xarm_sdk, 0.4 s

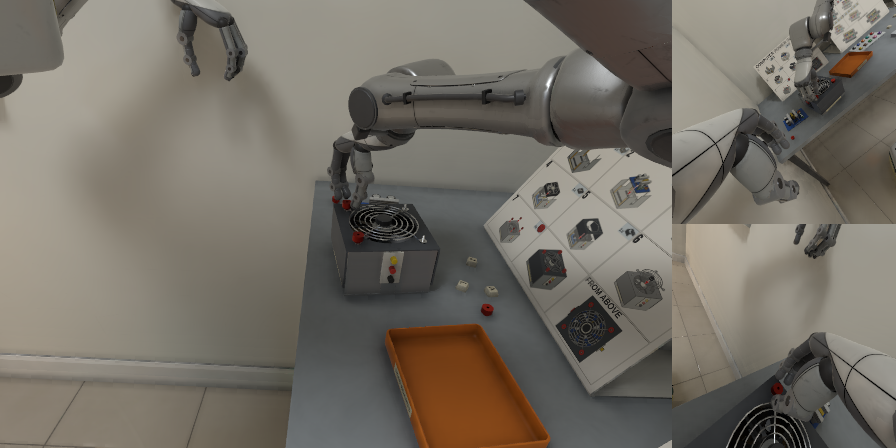R 531 -66 114, 0 3 -100, 33 94 3, 23, tips 15 31 134, 25 70 135, 7 70 135, -11 43 71. L 502 257 270, 0 -1 -100, -56 83 0, 49, tips 13 -18 134, 25 -84 135, 6 -84 135, -11 -84 131. Base. Camera -1 -447 438, 69 52 -50, 63 -77 7
right.set_servo_cartesian([531.2, -65.9, 113.7, 178.4, -0.6, 160.9])
right.set_gripper_position(189)
right.move_thumb(15.3, 31.0, 134.3)
right.move_index(25.1, 70.1, 135.3)
right.move_middle(7.2, 70.3, 135.3)
right.move_ring(-10.6, 43.3, 70.8)
left.set_servo_cartesian([502.1, 256.9, 270.1, -179.8, -0.2, -146.1])
left.set_gripper_position(403)
left.move_thumb(13.3, -18.5, 134.0)
left.move_index(24.8, -83.9, 135.5)
left.move_middle(6.4, -83.8, 135.2)
left.move_ring(-11.3, -84.4, 131.3)
base.move(0.0, 0.0, 0.0)

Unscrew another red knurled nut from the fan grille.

right.set_servo_cartesian([531.6, -66.3, 113.1, 177.3, 0.1, 114.0])
right.set_gripper_position(187)
right.move_thumb(15.0, 31.0, 134.3)
right.move_index(25.0, 70.7, 135.4)
right.move_ring(-10.6, 43.2, 70.8)
left.set_servo_cartesian([501.9, 256.7, 270.1, -179.8, -0.2, -146.1])
left.set_gripper_position(405)
left.move_thumb(13.1, -18.2, 134.0)
left.move_index(24.7, -83.9, 135.2)
left.move_middle(6.8, -83.8, 135.3)
left.move_ring(-11.3, -83.9, 131.3)
